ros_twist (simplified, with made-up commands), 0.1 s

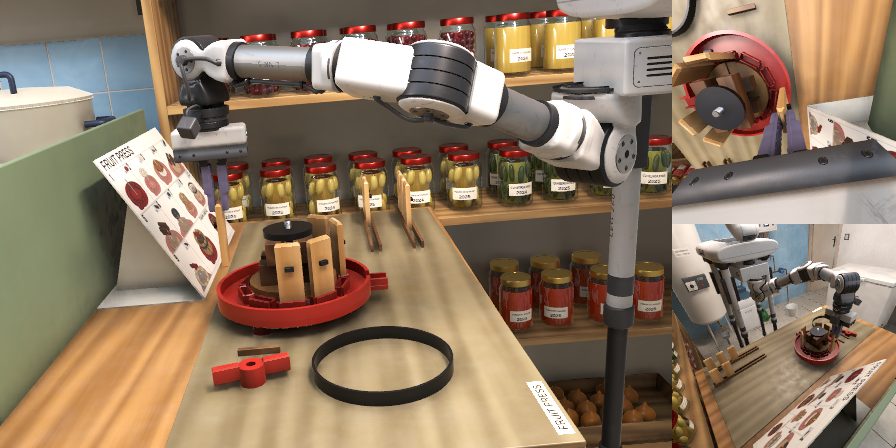R 849 27 192, 0 -1 -100, 100 6 0, 9. Base. Camera 669 1052 432, 0 -96 -27, -100 2 -8

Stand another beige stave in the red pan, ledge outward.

twist: {linear: {x: -0.065, y: 0.108, z: -0.055}, angular: {x: 0.03, y: 0.02, z: 0.69}}
gripper: {position: 0.000}
cmd_vel: {linear: {x: 0.000, y: 0.000}, angular: {z: 0.00}}
